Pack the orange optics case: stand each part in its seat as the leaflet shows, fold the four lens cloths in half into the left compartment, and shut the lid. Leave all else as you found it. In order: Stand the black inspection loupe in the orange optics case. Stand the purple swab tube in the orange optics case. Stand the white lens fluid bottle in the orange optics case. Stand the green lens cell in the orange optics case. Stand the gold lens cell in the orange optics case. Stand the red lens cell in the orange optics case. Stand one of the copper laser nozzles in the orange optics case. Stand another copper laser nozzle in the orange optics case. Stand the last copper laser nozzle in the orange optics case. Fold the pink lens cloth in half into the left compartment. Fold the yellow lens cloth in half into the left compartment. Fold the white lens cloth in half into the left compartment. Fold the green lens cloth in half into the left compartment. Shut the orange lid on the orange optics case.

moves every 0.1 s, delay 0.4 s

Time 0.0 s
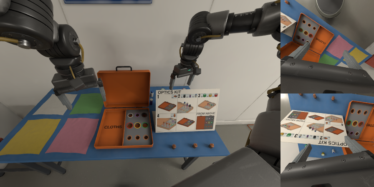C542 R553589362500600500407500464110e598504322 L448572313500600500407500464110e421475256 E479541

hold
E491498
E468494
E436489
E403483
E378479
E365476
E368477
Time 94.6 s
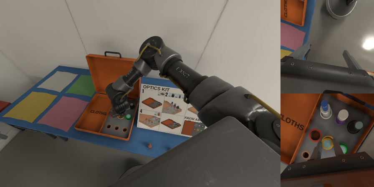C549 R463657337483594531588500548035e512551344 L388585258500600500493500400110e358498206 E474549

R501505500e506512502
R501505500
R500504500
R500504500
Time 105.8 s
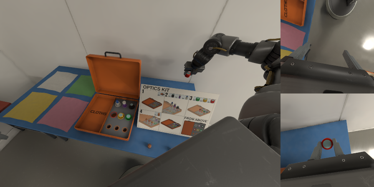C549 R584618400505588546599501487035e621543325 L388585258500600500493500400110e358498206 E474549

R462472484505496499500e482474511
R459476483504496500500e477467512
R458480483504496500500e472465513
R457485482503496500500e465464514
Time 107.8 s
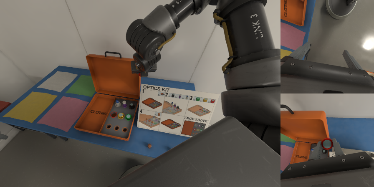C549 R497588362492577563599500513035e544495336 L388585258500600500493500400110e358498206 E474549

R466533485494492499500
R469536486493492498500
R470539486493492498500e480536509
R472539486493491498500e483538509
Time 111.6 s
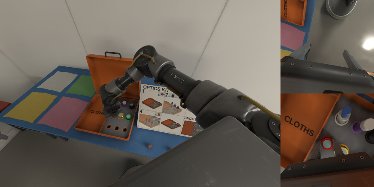C549 R450662340482594530586501551035e506558340 L388585258500600500493500400110e358499206 E474549

hold
hold
hold
hold
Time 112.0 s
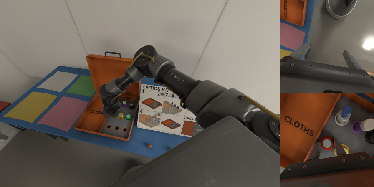C549 R450662340482594530586501551043e506558340 L388585258500600500493500400110e358499206 E474549

R501498500 L500498500
R501493500e499493500 L500493500e501493501
R500486500e499486500 L500486500e500486501
R500480499e499479499 L501479500e500479501
R500475499e500476500 L501475499e501476500
R500470500e501473501 L500471499e502474498
R501473500e500475501 L500474500e501476499
R501477500e500477500 L501476500e501478501
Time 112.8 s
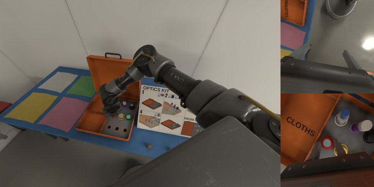C549 R450661340482594530586501551043e506556340 L388585258500600500493500400110e358497206 E474549

R500480500e499479500 L500479500e500479501
R499478500e499478500 L500478500e500478501
R500477500e500478500 L500477500e500478501
R500477500e500477500 L500477500e500477501
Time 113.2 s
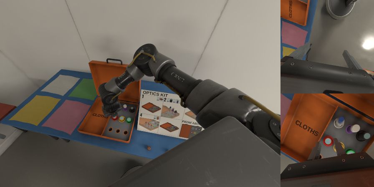C549 R450660340482594530586501551043e506556340 L388583258500600500493500400110e358498205 E474549

R501478500e500478500 L501478500e500478501
R500481499e499480499 L501481500e500479502
R500487500e499485499 L500487500e499483503
R500494500
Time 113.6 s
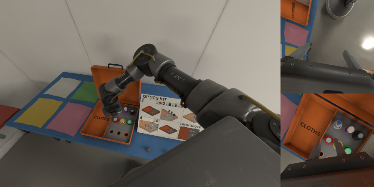C549 R450660340482594530586501551043e506556340 L388583258500600500493500400110e358498205 E474549

hold
hold
L500498500
hold
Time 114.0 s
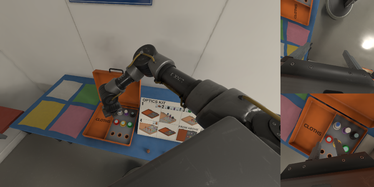C549 R450661340482594530586501551043e506557340 L388585258500600500493500400110e358498206 E474549

R501499499
R505500496499501499500
R510502491498502499500
R517503485496503499500
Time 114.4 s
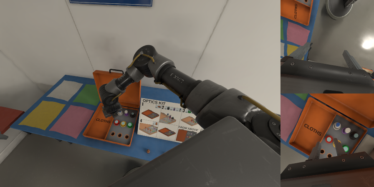C549 R450662340482594530586501551043e506557340 L388585258500600500493500400110e358498206 E474549

R522504480495504498500
R528504474495505497500
R532505470494505497500
R535506468493506497500e509504504
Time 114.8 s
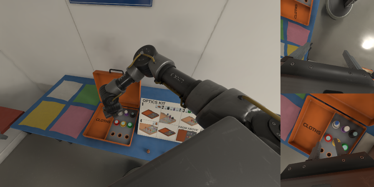C549 R452662338483594529587501550043e507557340 L388585258500600500493500400110e358498206 E474549

R536507467493506496500
R536507467493506496500
R536508466493505496500
R536508468493504497500
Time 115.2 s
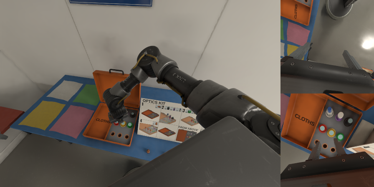C549 R463664328488597522590501544043e510559342 L388585258500600500493500400110e358498206 E474549

R537510469494504497500
R536512471495503498500
R537513472495502498500
R536514473496501498500e519529500
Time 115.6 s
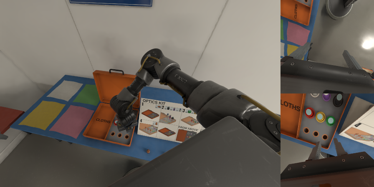C549 R479667314494599513593501536043e514563344 L388585258500600500493500400110e358498206 E474549

R536515473496500498500e520531498
R533515475497500499500e518528497
R529514480498500499500e520528496
R520516485498500499500e523530495
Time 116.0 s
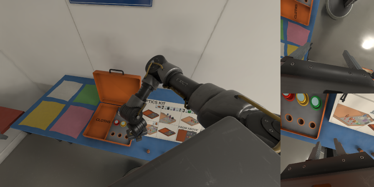C549 R494672301498600506595501532043e520571345 L388585258500600500493500400110e358498206 E474549

R511518492e520525495
R505517497
R502512499
R500507500
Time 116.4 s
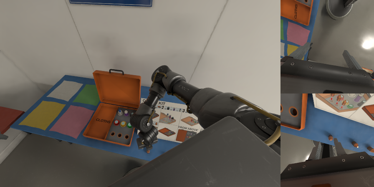C549 R508678291500600501595500532043e528584343 L388585258500600500493500400110e358498206 E474549

hold
hold
hold
R500507500
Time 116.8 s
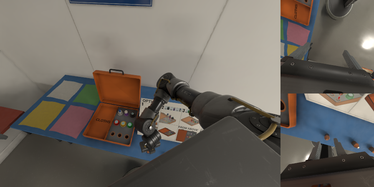C549 R511685289500600500595500532043e535592341 L388585258500600500493500400110e358498206 E474549

R500514499
R500520499
R500521499
R500518499
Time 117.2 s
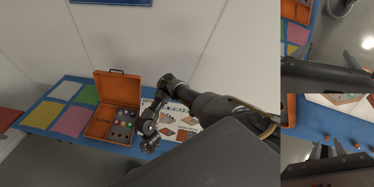C549 R511686289500600500595500532043e535592341 L388585258500600500493500400110e358498206 E474549

R500513500
hold
R500502500
hold
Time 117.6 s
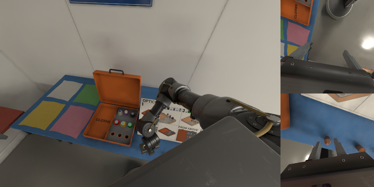C549 R511694289500600500595500532043e538598339 L388585258500600500493500400110e358498206 E474549

hold
R500499500500500500494
hold
R500500500500500500494
R500500500500500500494
hold
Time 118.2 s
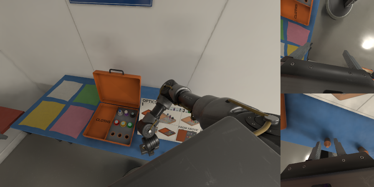C549 R511697289500600500595500532043e539600338 L388585258500600500493500400110e358498206 E474549

R500500500500500500494
hold
R500500499500500500494
hold
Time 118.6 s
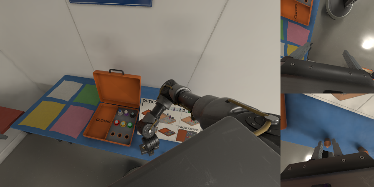C549 R511697289500600500595500532031e539600338 L388585258500600500493500400110e358498206 E474549

R500500500500500500494
hold
R500500500500500500494
hold
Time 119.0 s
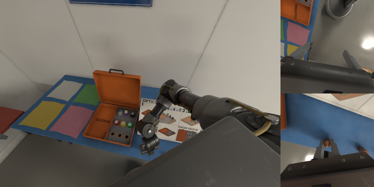C549 R511697288500600500595500532021e539600338 L388585258500600500493500400110e358498206 E474549

hold
R500493500
R499486501
R498478502
R496472502
R489468505e480474509
R480469509e476470509
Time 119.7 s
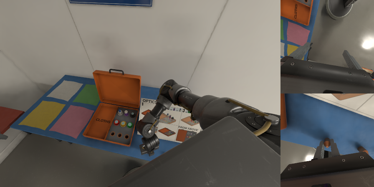C549 R511696288500600500595500532021e539599338 L388585258500600500493500400110e358498206 E474549

R470478514e477475506
R462489518e480482502
R459497519e481487499
R458499519
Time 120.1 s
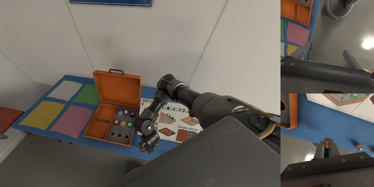C549 R509685290500600500595500532021e533592341 L388585258500600500493500400110e358498206 E474549

R459499518
R458499518
R459499519
R459499519
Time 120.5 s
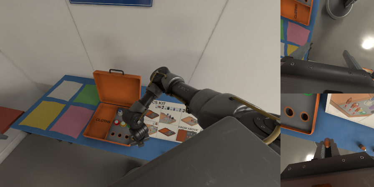C549 R494679297501600500595499532021e524583342 L388585258500600500493500400110e358498206 E474549

R459499519
R459499518
R459499518
R460501518
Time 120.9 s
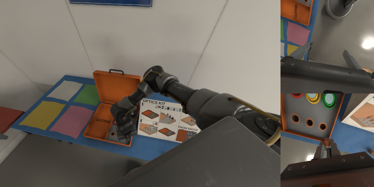C549 R476679304501600500595499532021e516580340 L388585258500600500493500400110e358498206 E474549

R466508515
R475516512
R486520508
R493521504
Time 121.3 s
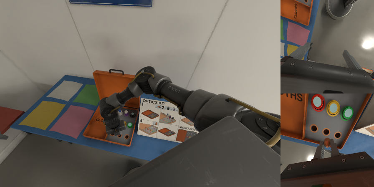C549 R458678312501600500595500532021e505578335 L388585258500600500493500400110e358498206 E474549

R498517502
R499511501
R500505501
R500502500
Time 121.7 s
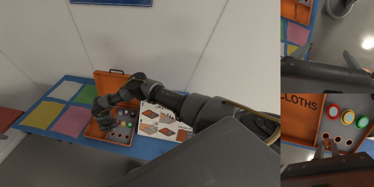C549 R447684318500600500595500532021e497581327 L388585258500600500493500400110e358498206 E474549

hold
hold
hold
R500502499
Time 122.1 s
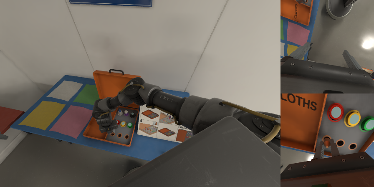C549 R446689318500600500595500532021e496585324 L388585258500600500493500400110e358498206 E474549

R500504499
R500505499
R499505499
R500505499
R500505499
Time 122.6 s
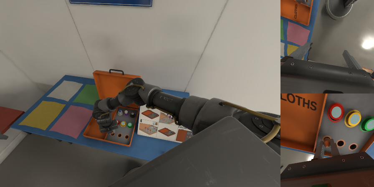C549 R446690318500600500595500532021e496585324 L388585258500600500493500400110e358498206 E474549

R500505500
R500505500
R501505500
R501505500
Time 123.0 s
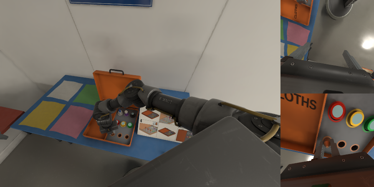C549 R446692318500600500595500532021e495587323 L388585258500600500493500400110e358499206 E474549

hold
R500501500
hold
hold
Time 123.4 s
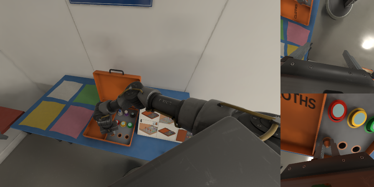C549 R446695318500600500595500532021e495589322 L388585258500600500493500400110e358498206 E474549

R500500500500500500513
hold
hold
hold
hold
